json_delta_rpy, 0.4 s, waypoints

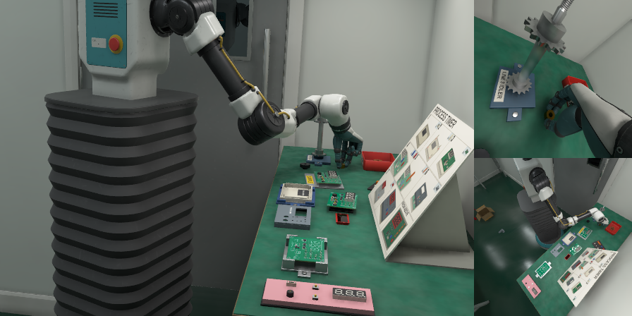R 493 -455 15, 0 0 -100, 99 -16 0, 15, tips 15 30 125, 24 60 125, 6 60 125, -10 41 66, -21 39 59. Base. Camera -1198 -1031 464, 84 48 -25, 50 -86 4

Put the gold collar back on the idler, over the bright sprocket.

{"arm": {"position": {"x": 0.2, "y": 0.0, "z": 10.0}, "grip": 0.00, "thumb": {"thumb_x": 0.4, "thumb_y": 11.8, "thumb_z": -3.5}, "index": {"index_x": -0.8, "index_y": -6.1, "index_z": -2.0}, "middle": {"middle_x": -0.7, "middle_y": -5.8, "middle_z": -2.2}, "ring": {"ring_x": 0.0, "ring_y": 0.0, "ring_z": -4.6}, "little": {"little_x": 1.0, "little_y": 0.4, "little_z": -4.3}}, "base": {"forward": -0.2, "left": 0.0, "turn_left": 0.0}}
